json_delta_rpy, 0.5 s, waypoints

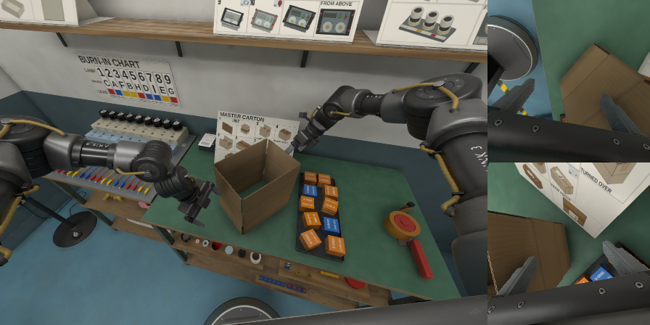R 683 -275 223, 12 38 -92, 55 -80 -26, 110. L 459 86 180, 11 -34 -94, 82 -51 27, 110. Base. Head -5 47. Camera 131 -7 758, 68 -6 -73, -9 -100 0

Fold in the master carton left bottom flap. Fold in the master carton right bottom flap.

{"right": {"position": {"x": -37.3, "y": 11.9, "z": 82.9}, "rotation": {"roll": -12.9, "pitch": 4.3, "yaw": -6.4}}, "left": {"position": {"x": -31.6, "y": -7.2, "z": 73.5}, "rotation": {"roll": 1.0, "pitch": 12.8, "yaw": 45.8}, "grip": 0.79}, "head": {"pan": -0.1, "tilt": 0.0}}
